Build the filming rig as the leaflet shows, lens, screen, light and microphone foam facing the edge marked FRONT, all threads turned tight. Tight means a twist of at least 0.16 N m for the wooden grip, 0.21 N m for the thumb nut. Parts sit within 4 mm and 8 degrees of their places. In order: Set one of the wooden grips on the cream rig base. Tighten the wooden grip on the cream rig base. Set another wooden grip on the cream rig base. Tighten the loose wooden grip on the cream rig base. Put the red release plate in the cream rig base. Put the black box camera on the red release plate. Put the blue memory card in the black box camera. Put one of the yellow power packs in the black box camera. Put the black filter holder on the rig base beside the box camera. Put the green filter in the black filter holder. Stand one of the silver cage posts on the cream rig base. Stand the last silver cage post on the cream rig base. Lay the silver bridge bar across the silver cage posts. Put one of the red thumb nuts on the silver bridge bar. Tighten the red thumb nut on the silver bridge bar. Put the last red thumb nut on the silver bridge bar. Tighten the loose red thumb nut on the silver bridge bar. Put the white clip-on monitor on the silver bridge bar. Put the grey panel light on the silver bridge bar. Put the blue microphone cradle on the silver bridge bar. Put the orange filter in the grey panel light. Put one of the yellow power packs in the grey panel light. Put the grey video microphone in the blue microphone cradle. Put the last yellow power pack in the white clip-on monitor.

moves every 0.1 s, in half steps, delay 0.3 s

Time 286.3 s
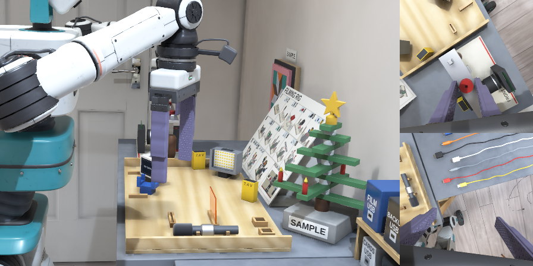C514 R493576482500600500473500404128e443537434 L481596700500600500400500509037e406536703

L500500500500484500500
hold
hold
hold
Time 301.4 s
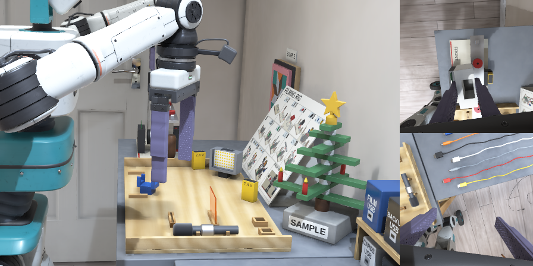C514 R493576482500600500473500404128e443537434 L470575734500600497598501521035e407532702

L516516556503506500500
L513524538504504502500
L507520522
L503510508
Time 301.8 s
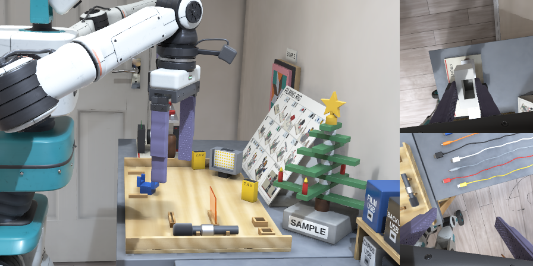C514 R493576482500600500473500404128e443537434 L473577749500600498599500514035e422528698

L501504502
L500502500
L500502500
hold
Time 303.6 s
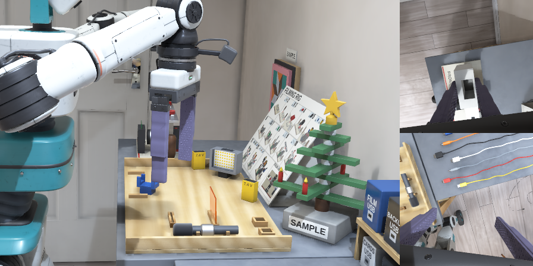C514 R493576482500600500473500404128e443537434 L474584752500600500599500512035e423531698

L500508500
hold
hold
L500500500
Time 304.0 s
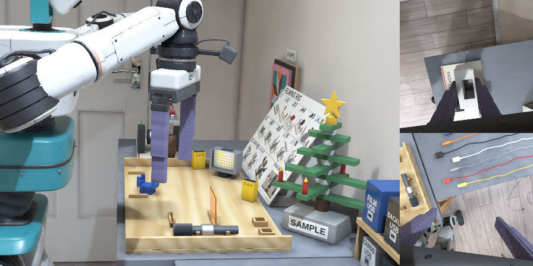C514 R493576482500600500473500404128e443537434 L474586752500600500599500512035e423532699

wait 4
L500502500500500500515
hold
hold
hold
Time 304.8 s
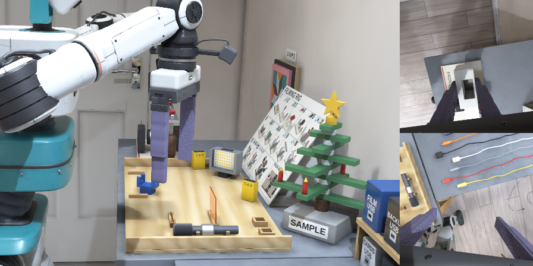C514 R493576482500600500473500404128e443537434 L474586752500600500599500512035e423532699

L500502500
hold
hold
hold
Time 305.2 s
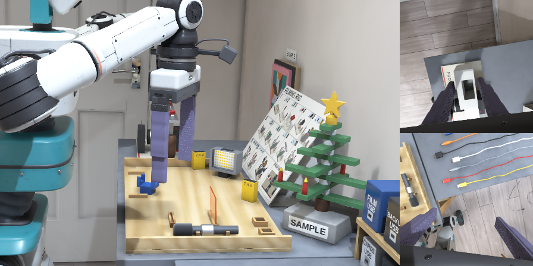C514 R493576482500600500473500404128e443537434 L474586752500600500599500512050e423532699

L500474500
L500448497
L504434489500498500500
L513434477500494500500
L529454449500486500500
L545478421500476500500
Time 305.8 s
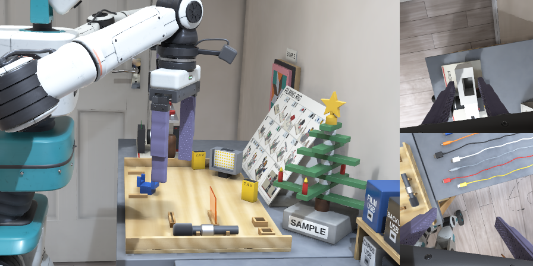C514 R493576482500600500473500404128e443537434 L474579751501600499599500512050e425528697

L554504404500472500500
L558524396500470500500
L558538396498470501500
L556546397497472500500e507508499
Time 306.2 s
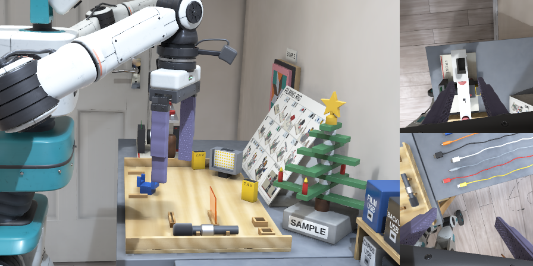C514 R493576482500600500473500404128e443537434 L482570738501600500597499525050e422526698

L558548396497472500500e518500494
L558548396497470500500
L558548396497470500500
L558548396499472498500
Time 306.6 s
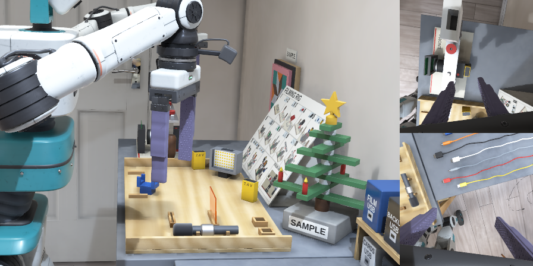C514 R493576482500600500473500404128e443537434 L494579716500600501589499546050e424528697

L556548397499472498500
L556548397499472498500
L557546399499472498500
L556546400499472498500e563504460
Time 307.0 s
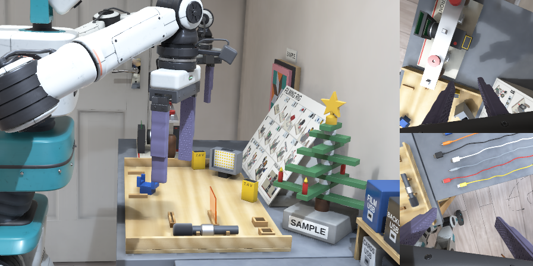C514 R493576482500600500473500404128e443537434 L507589693500600501577500564050e433528693

L554546404499472498500e564504455
L549546410499474498500e558508454
L538542432499480498500
L527536456499488498500
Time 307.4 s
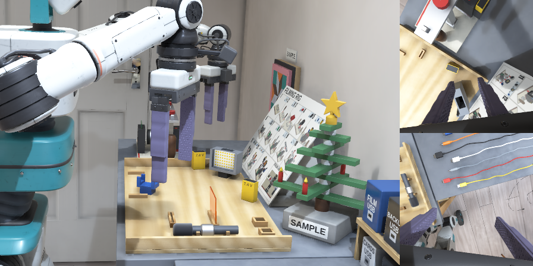C514 R493576482500600500473500404128e443537434 L519599671500600501561500579050e447529685

L514522479499494498500
L503510495
L500506500
hold
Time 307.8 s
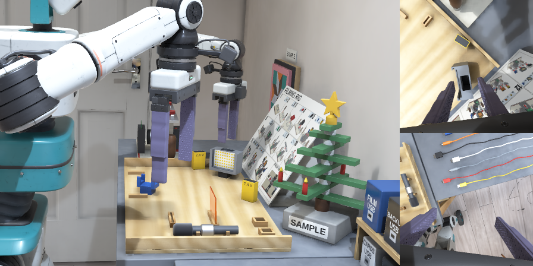C514 R493576482500600500473500404128e443537434 L526608657500600500550500587050e455532678

L500502500
hold
hold
L498516501
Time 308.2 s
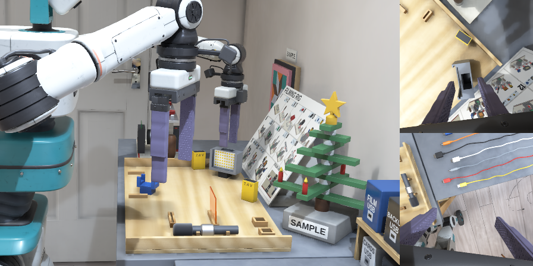C514 R493576482500600500473500404128e443537434 L527609657500600500550500587050e455532678

L498532501
L498540501
L500538500
L500532500
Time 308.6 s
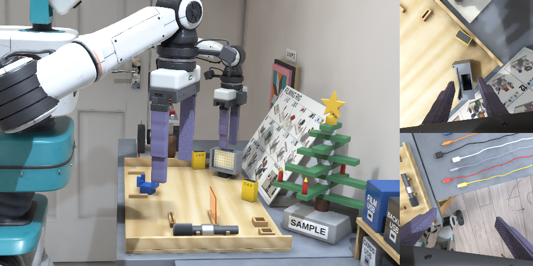C514 R493576482500600500473500404128e443537434 L526613657500600500550500587050e455534679

L500522500
L500512500
hold
hold
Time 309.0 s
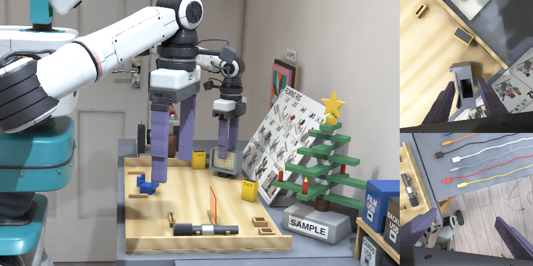C514 R493576482500600500473500404128e443537434 L526619657500600500550500587050e456537679

L500500500500500500464
hold
hold
hold
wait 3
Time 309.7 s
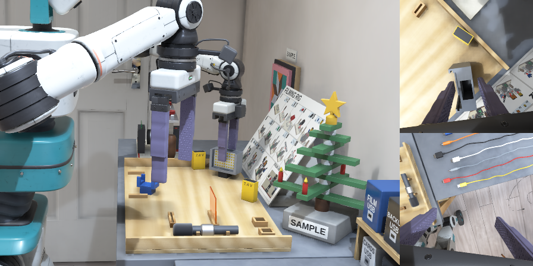C514 R493576482500600500473500404128e443537434 L526620657500600500550500587038e456537679

hold
L500476503
L497450505500502500500
L488424517500508500500
L475412533500514500500
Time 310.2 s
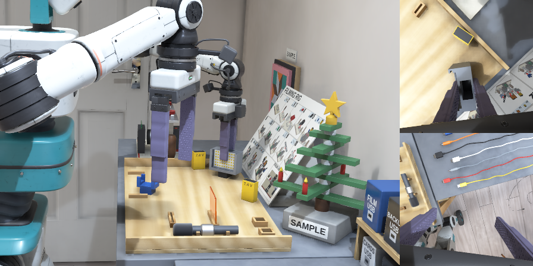C514 R493576482500600500473500404128e443537434 L526618657500600500550500587028e455537679

L460414549498522501500
L450422565500528503500e444468536
L444428575501532502500
L441430577500534500500
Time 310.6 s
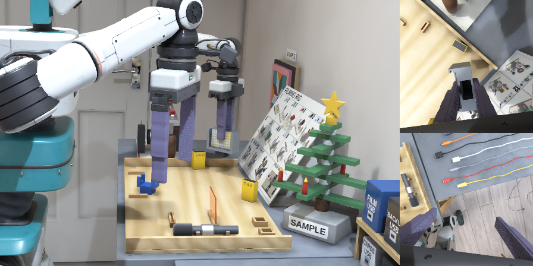C514 R493576482500600500473500404128e443537434 L521601664501600500559500581028e448530684

L440430578500534500500
L440432578501534502500
L440436578501534502500
L438442582501534502500
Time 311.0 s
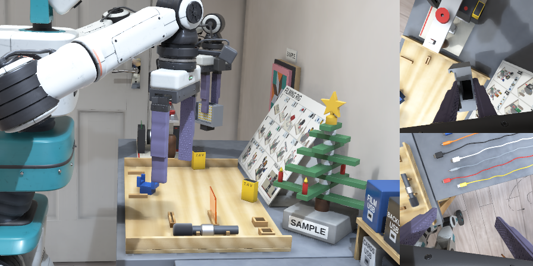C514 R493576482500600500473500404128e443537434 L510587679501600500575499566028e437526691

L434458588501538502500
L431476593501540502500
L432496592501538502500e448516518
L438510582501534502500e453516514
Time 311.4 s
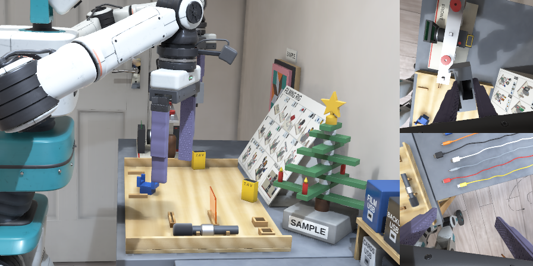C514 R493576482500600500473500404128e443537434 L494573699501600500592499540028e422527698

L455522559501526502500
L473528537501516502500
L488522517
L498512504500502500500
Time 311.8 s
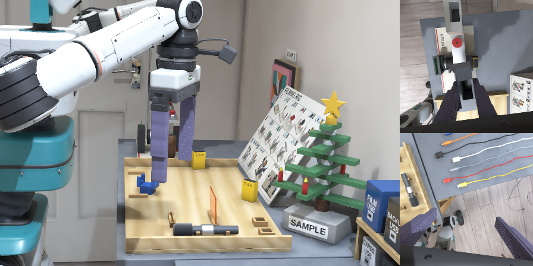C514 R493576482500600500473500404128e443537434 L481574716501600500599499516028e411531701

L502506499
L500504500500500500500
hold
hold
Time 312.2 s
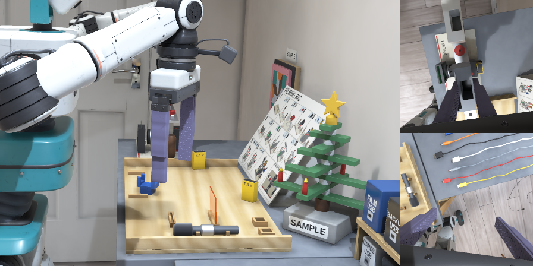C514 R493576482500600500473500404128e443537434 L480578719500600500599500512028e410532702

hold
L500500497
L500502497
L502504499
L500506500
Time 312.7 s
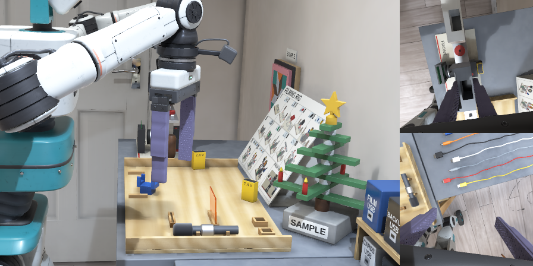C514 R493576482500600500473500404128e443537434 L480578719500600500599500512028e410533702

L500508500
L500508500
L500508500
L500510500
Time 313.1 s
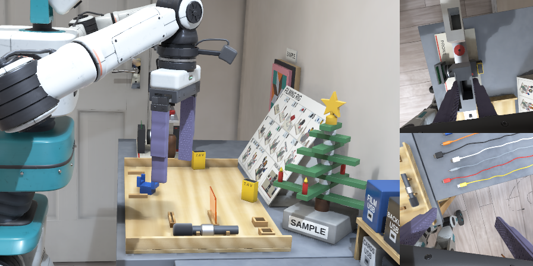C514 R493576482500600500473500404128e443537434 L480580719500600500599500513028e409533702

L500510500
L500510500
L500510500
L500510500
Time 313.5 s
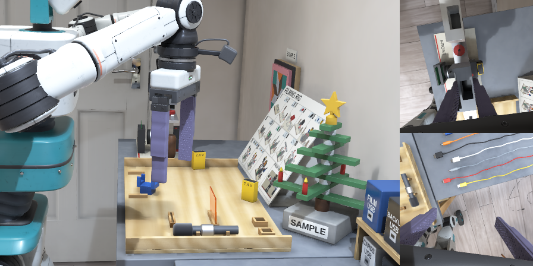C514 R493576482500600500473500404128e443537434 L480582719500600500599500512028e409534702

L500508500
hold
hold
L500500500
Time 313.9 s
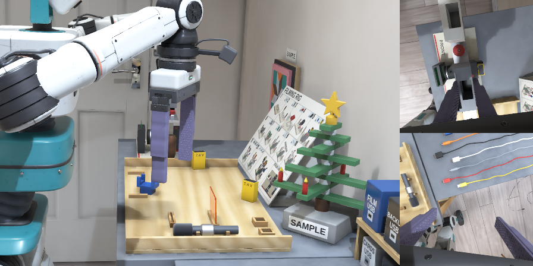C514 R493576482500600500473500404128e443537434 L480584719500600500599500513028e409535702

hold
hold
hold
L500500500500500500515
L500502500
L500504500
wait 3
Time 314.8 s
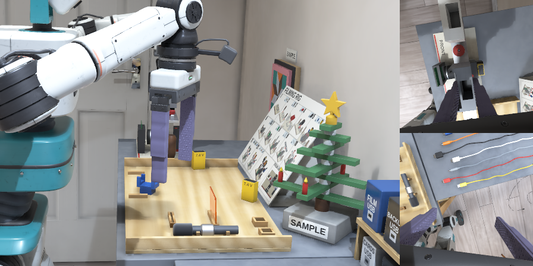C514 R493576482500600500473500404128e443537434 L480584719500600500599500513028e409535702

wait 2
L499476496
L500452490
L499436483500502500500
L497434474500504500531
